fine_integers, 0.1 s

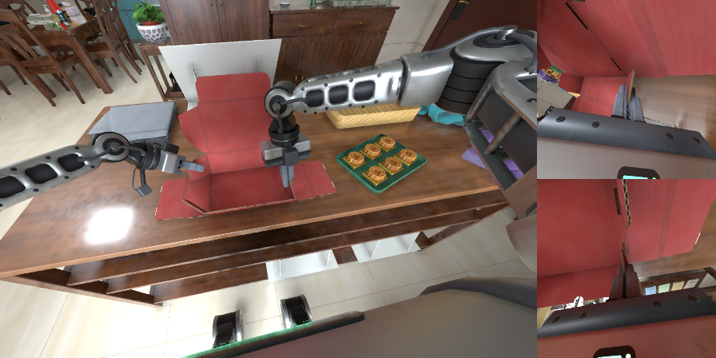R 403 -127 62, -24 -7 -97, 8 -100 5, 2. L 523 117 44, 27 -66 -70, 71 63 -31, 2. Base. Head -12 50. Camera 114 -15 439, 63 -13 -77, -20 -98 0
40329,-12682,6162,30558,1170,-3778,236,52267,11670,4413,8842,23348,-7591,228,0,0,0,-2022,8779

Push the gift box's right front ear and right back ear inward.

39382,-14060,6290,32275,-2225,-1367,2636,52353,11698,4334,8832,23367,-7536,30,1,2,-1,-2002,8775
